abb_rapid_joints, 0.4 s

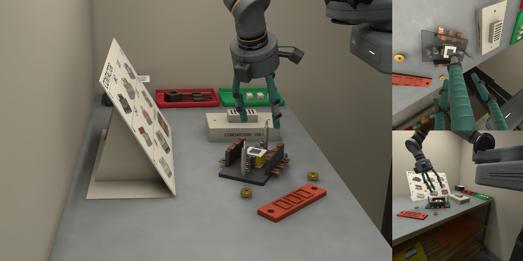R joints -16 -26 48 91 -26 76 0, 450 226 996, -24 -32 -92, 43 -88 20, 80. Torso joints 877. Base. Camera 722 1446 1427, -9 -93 -36, -100 9 1
MoveAbsJ [-15.7,-26.4,48.2,90.9,-26.4,75.7,0.5], vmax, fine, tool0;
g_MoveTo 79.5;
Set_torso [877.1];
Set_base [0.0,0.0,0.0];

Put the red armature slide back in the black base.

MoveAbsJ [-20.4,-27.2,47.8,86.9,-17.0,71.2,18.6], vmax, fine, tool0;
